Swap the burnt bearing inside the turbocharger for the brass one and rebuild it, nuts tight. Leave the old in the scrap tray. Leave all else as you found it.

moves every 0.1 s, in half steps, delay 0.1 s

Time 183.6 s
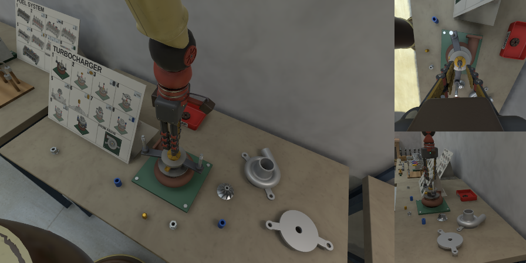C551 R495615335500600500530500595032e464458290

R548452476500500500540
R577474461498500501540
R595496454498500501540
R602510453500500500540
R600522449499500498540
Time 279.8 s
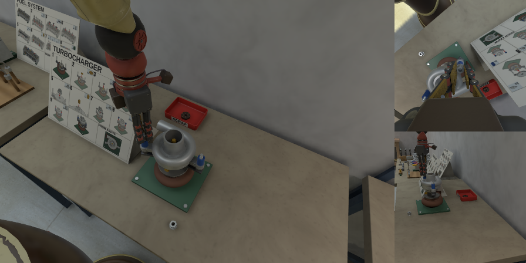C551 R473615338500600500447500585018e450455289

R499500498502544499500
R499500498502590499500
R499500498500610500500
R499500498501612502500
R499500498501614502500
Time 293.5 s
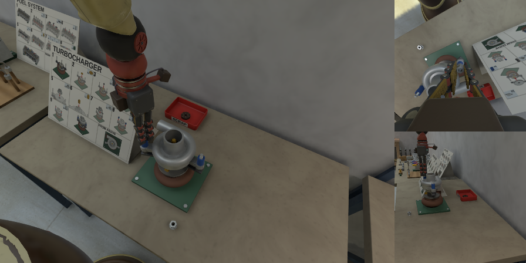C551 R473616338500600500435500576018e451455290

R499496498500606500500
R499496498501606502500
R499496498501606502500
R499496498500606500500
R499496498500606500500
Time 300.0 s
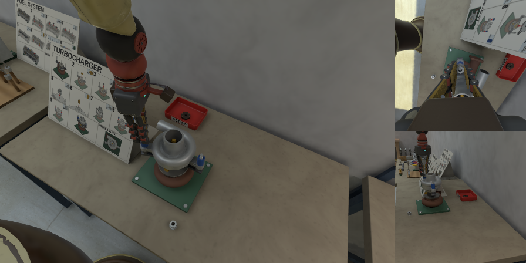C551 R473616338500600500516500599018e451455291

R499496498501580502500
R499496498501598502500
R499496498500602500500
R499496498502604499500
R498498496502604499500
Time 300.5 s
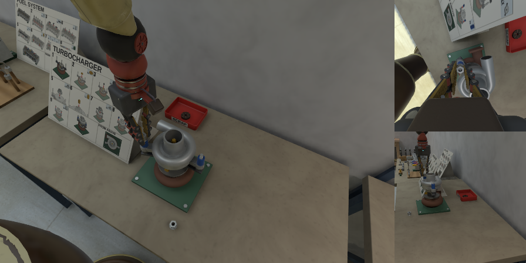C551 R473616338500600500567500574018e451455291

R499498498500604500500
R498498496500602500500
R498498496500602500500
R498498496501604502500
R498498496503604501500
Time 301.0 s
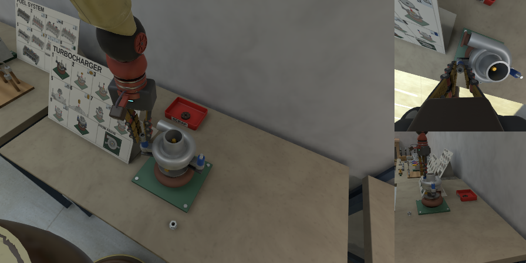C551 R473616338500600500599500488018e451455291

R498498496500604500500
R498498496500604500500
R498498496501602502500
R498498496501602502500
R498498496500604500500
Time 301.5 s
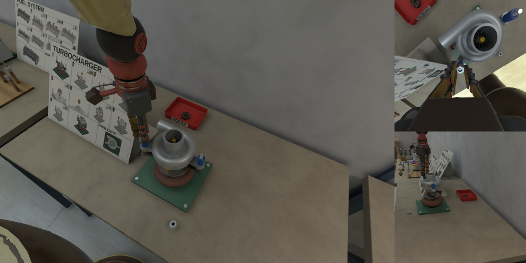C551 R473616338500600500539500408018e451455290

R498498496500604500500
R498498496501604502500
R498498496501602502500
R498496496500602500500
R499496498500604500500
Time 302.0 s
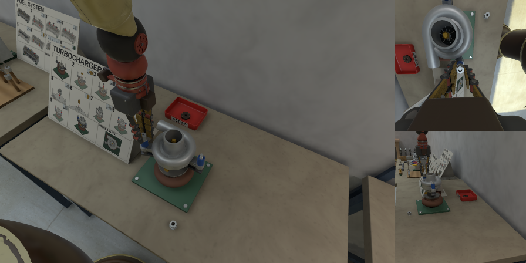C551 R473616338500600500448500415018e451455291

R499496498500598500500
R499496498500570500500
R497496499500536500490
R498496501502514499491
R500496500502504499491
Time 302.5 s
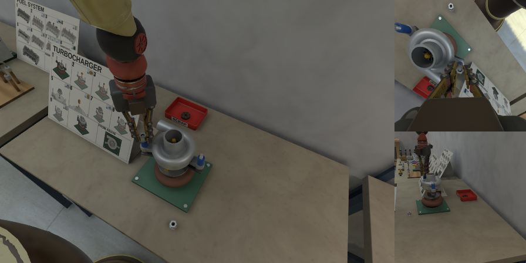C551 R473616337500600499406500466019e451455291

hold
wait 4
R500496500500500500516
hold
hold
hold
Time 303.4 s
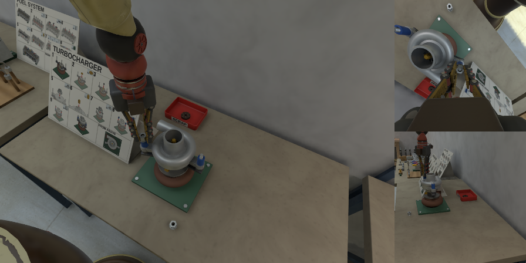C551 R473616337500600499405500469018e451456291

hold
R498498496
hold
hold
hold
hold
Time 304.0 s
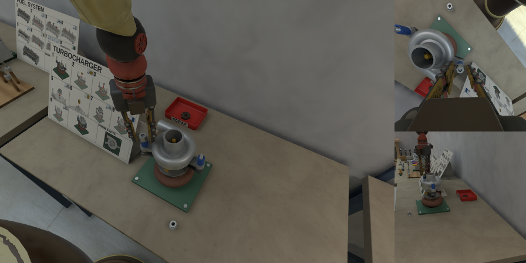C551 R473616338500600500405500469034e451455291

R499482498
R500466496
R504446487500496500500
R511434472500488500500
R526438449500472500500
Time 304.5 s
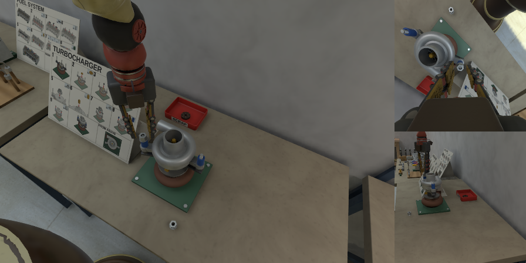C551 R473608336500600500406500467034e449451287

R537456423500458500500
R547484407500444500500
R549506403497436499500
R549528406497432499500
R546544414499432498500
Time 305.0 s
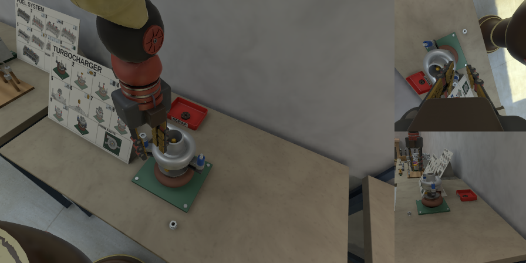C551 R484603315500600501430500428034e451444272

R540562419497432499500
R534574426496432497500
R530586440498432496500
R524594450501432497500
R516600461499432498500
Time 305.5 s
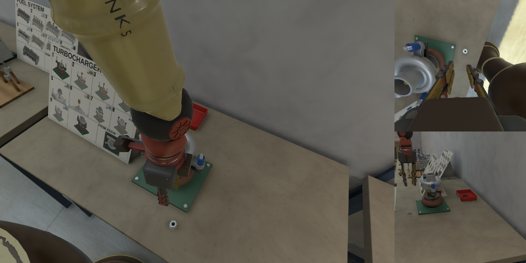C551 R494622297499600500485500401034e466453271

R511600470498432496500
R507594478500432496500
R503582485501432497500
R500560491501432497500
R498540496502432499500
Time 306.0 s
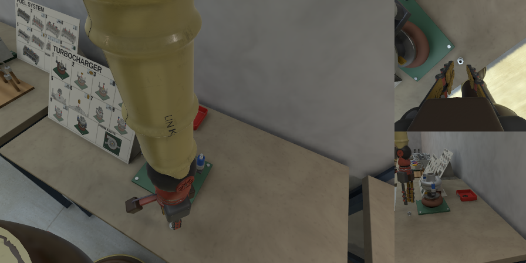C551 R497645291499600500540500408034e482473278

R499524498500438500500
R499516498500446500500
R499510498502460499500
R497506499502474499500
Re468512476
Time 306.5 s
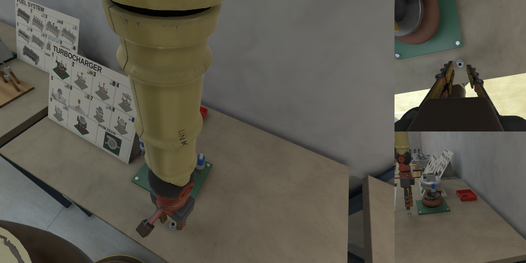C551 R497652291500600500581500441034e488479283

R499498498
R498496496500500500500
Re460510471
hold
hold
R499508498
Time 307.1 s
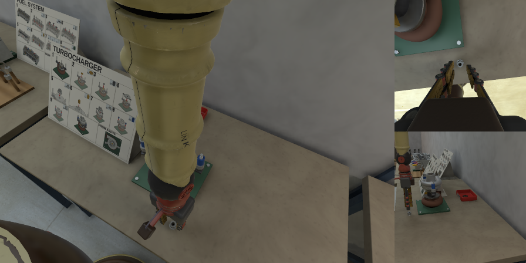C551 R497653290500600500584500445034e489479283

R499520498
R497528499
R497530499
R497524499
R499518498
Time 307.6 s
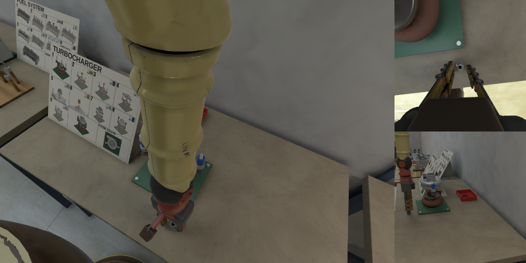C551 R497659291500600500584500445034e490485284

R499510498
R499506498502500499466
R497502499
R499502498500500500500
Re482506491
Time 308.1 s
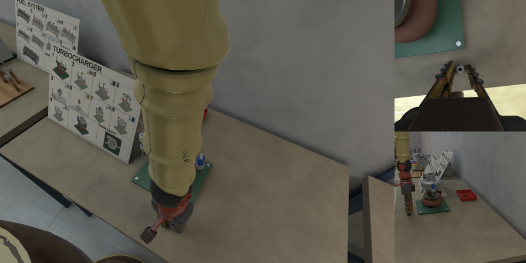C551 R497662291500600500584500445034e491489285

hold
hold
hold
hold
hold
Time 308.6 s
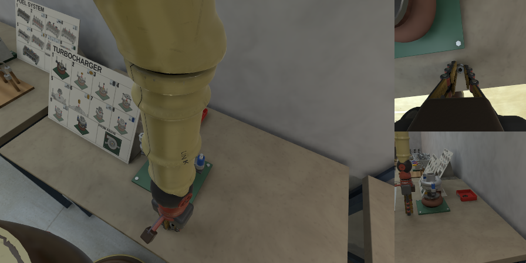C551 R497663291500600500584500445018e490489284

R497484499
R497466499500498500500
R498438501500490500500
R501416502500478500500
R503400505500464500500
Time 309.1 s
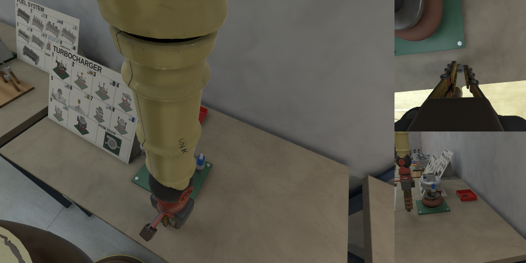C551 R498654291500600500586500450018e488483283

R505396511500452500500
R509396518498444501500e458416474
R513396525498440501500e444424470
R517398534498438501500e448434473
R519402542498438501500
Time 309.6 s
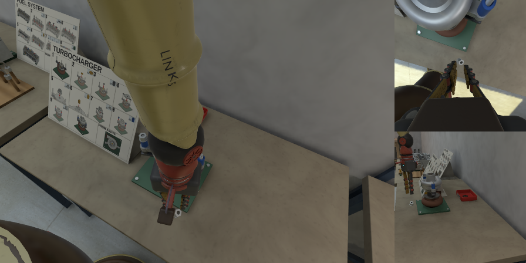C551 R500630295501600500599499489019e478460277

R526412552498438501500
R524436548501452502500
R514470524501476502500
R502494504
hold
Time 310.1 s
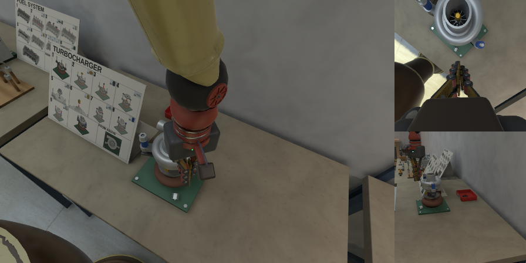C551 R505612305500600500595500533000e469449273

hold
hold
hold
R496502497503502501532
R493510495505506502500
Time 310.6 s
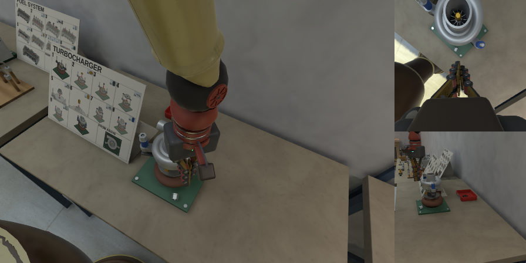C551 R505612305500600500595500533000e469449273

R488522490511512504500
R485530488515518503500
R481536485520520503500
R480538483520522503500
R482538482521522503500
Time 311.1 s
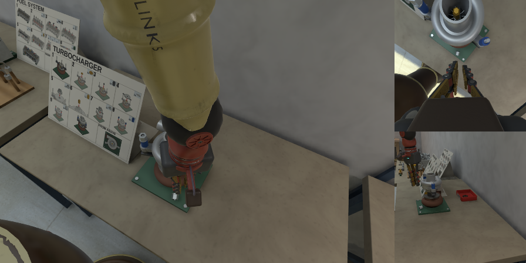C551 R502620303497599513598500519016e472453271

R481538485521522503500
R481538485521522501500
R481538485520522499500
R483538488520520499500
R485538492517516498500
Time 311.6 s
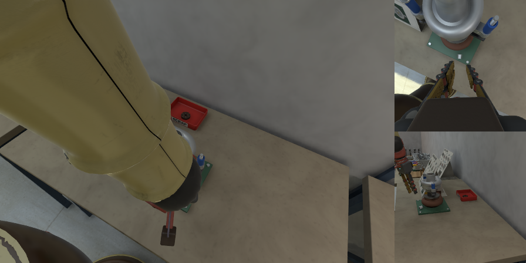C551 R498631300500595530600500499032e464467258

R490546503513512498500e496552493
R496554513
R499558521e531548529
R502552521
R499538516e521534523
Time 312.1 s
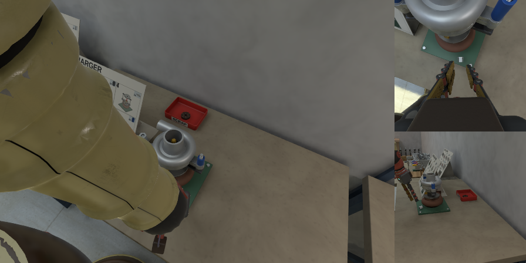C551 R496644302503593537600500492032e464482257

R498522510e518522518
R497514504e513514513
R497510504e510512511
R499504503e509508509
R499500503e505504506
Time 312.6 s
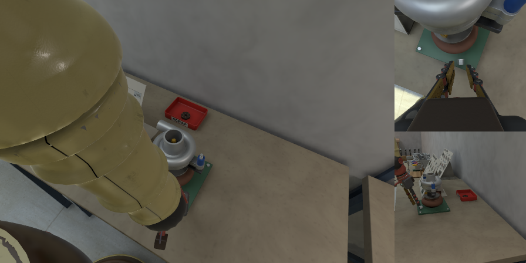C551 R496652305503593537600500492032e468488262

Re504504503
hold
hold
R499508503e513510512
R499520507e521520519
R500526509
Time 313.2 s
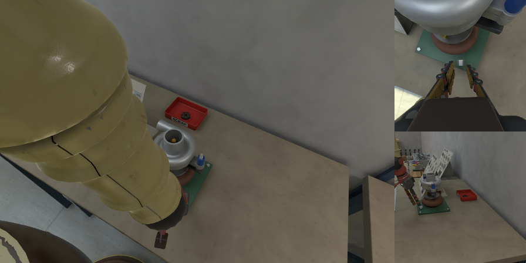C551 R497652306503593537600500492032e469488263

R500522509
R499514507e508516512
R497508504502500499468e512510514
R499504503e510506511
R500502500e506506508
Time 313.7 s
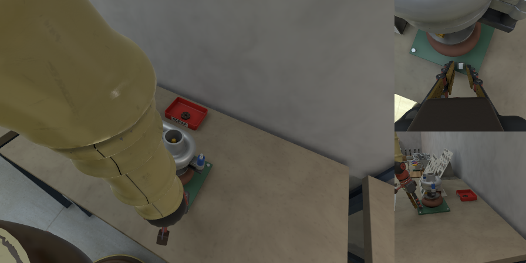C551 R497658308503593537600500492032e473493267

R499500498
hold
hold
hold
hold
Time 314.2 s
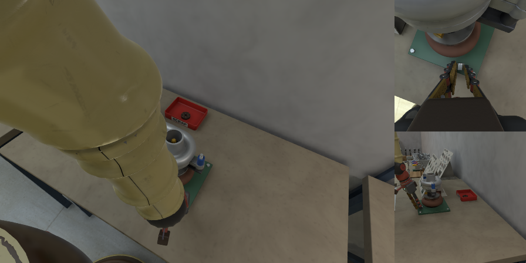C551 R497659309503592538600500492019e474494267

hold
hold
R495504498498500501514
hold
hold
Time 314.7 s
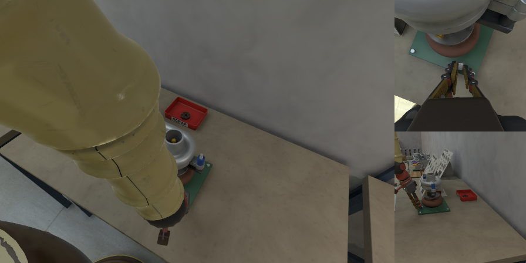C551 R497658309503592538600500492016e473493267

hold
hold
hold
hold
hold
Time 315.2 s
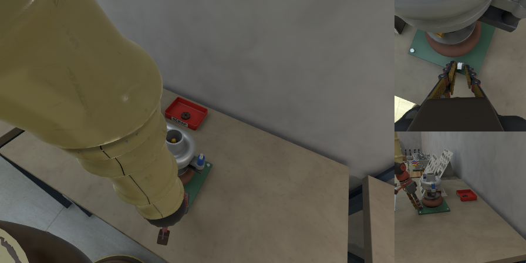C551 R497660309503593537600500492029e474494268

R498494496498502501500
R497496499496504500500
R499498503493506499500
R501498502493504499500
R501498502496502500500
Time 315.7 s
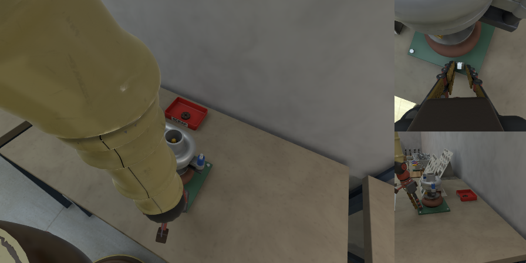C551 R497660309504594534599500490031e473493269

hold
hold
hold
R496498500
R496498500500500500469
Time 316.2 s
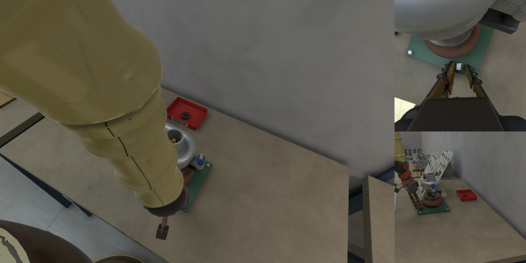C551 R497660309504595532599500489031e474493271

R496498500
hold
hold
hold
hold
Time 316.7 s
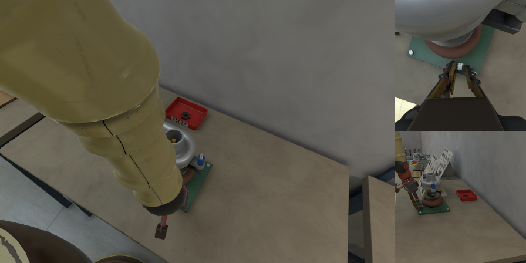C551 R497660309504595532599500489024e473493271

hold
hold
hold
hold
R499484494
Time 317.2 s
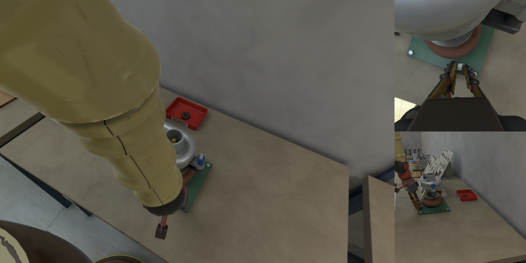C551 R497660309504595532599500489021e473493271

R499470489
R504458482
R516456478
R544468476
R571484475
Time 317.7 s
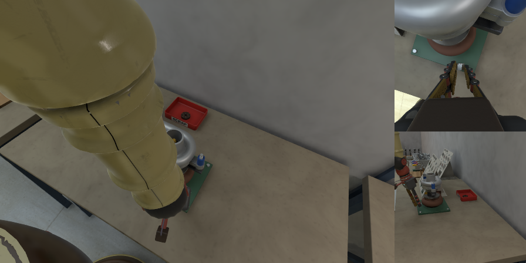C551 R498653306504594533599499489020e473486268

R592494473498498501500
R602496471
R604494470497498499500
R601490469
R593490471499498498500
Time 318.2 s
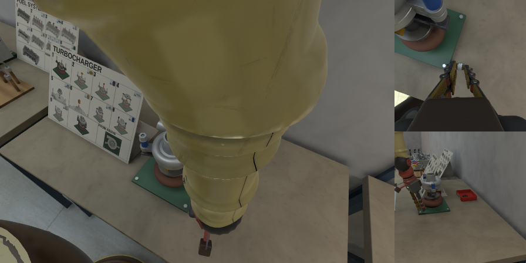C551 R522651300502595532600501490020e493485265

R581492474497498499500
R560496481491498500500
R537498488484500499500
R519502493479500499500
R511502495478500500500
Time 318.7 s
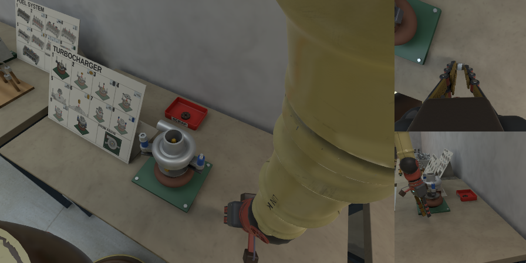C551 R542650294501597526600501492020e508484264

R507502496476500501500
R507502496479500502500
R506502495480500501500
R505502493479500502500
R507502492474500502500
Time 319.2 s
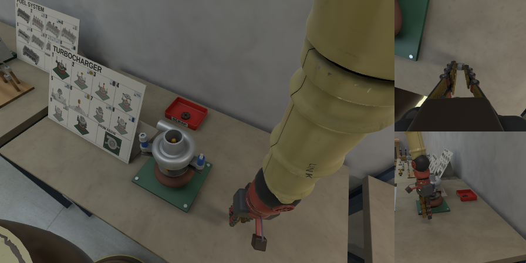C551 R545651293500600508600501492020e514483274

R512502492469500500500
R513502491464500500500
R516502492464500500500
R515504490465500502500
R513504491465500502500
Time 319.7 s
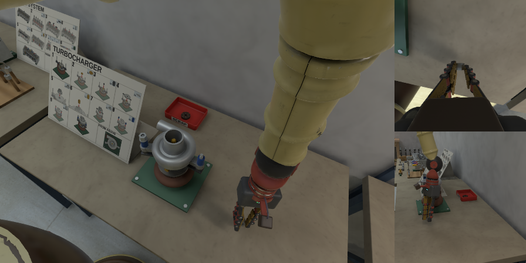C551 R549653291498598479600500492020e513489284

R513502491465500502500
R513502491465500502500
R512502492465500502500
R510502493465500502500
R510504493470500502500
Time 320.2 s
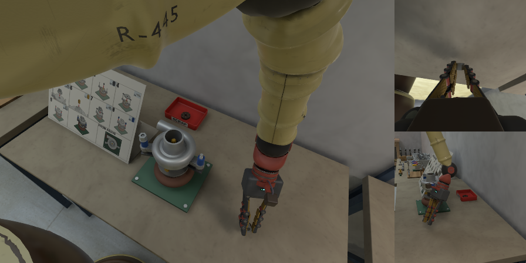C551 R553655289496586450600500492020e513503294

R505508493477500503500
R502514495487500500500
R498520496
R496516497498498501500
R497510499
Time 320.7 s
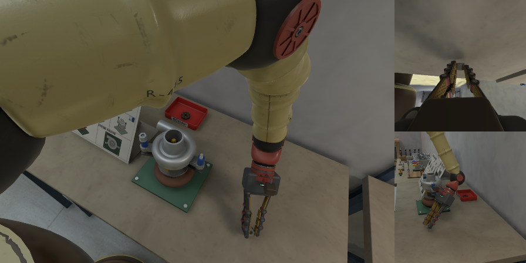C551 R556659287495576435600500491020e514517299

R497506499500500500500
R497504499
hold
hold
hold
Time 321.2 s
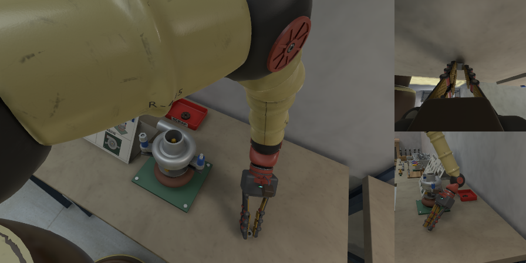C551 R555661288495575435600500492020e514520299

R499496498500500500513
hold
hold
hold
hold
hold
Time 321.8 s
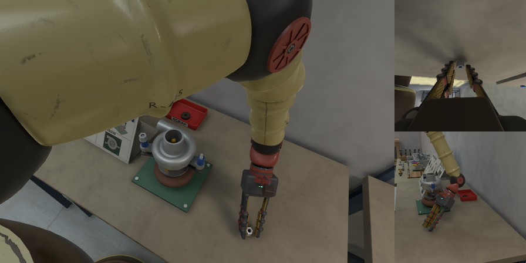C551 R556661288494575435600500492034e514520299

hold
hold
R498486501504500498500
R497476504508500498500
R498466505513498498500
R497464504515494499500
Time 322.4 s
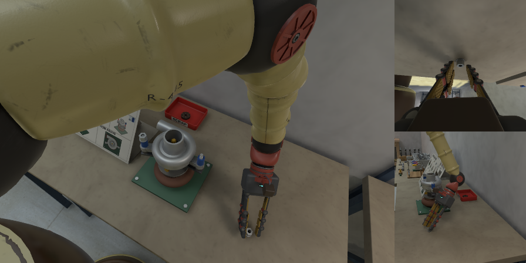C551 R556659288495577437600500492034e513516299

R501472502518488500500
R499486498521482501500
R498496496523478502500
R500494496525476501500
R500492496526476503500
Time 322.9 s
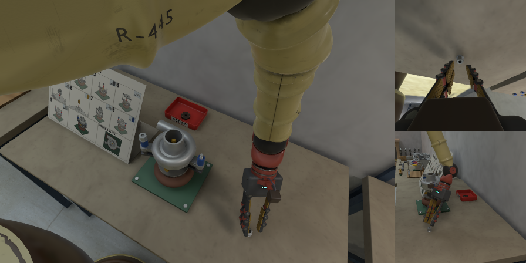C551 R556655289502587451600500505034e513502294

R497492495524476503500
R498492496524476503500
R498494496523476506500
R498494496524476508500
R498494496524476508500
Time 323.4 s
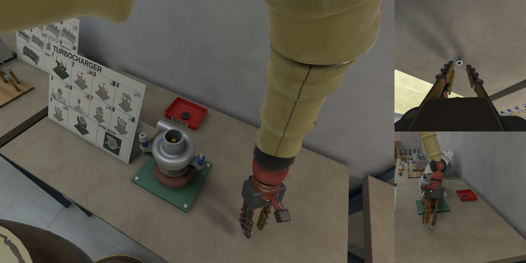C551 R556654288508596472596500527034e513491285

R497492495522476509500
R497494495522478509500
R498494496520482508500
R498494496514484506500
R496496497510488506500
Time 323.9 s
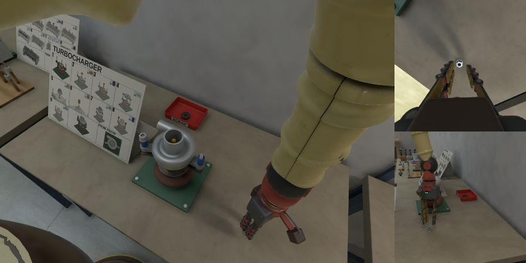C551 R556653288504600494589499546034e517487275

R496496497507492505500
hold
R498496496503498501500
R496496497503498501500
hold
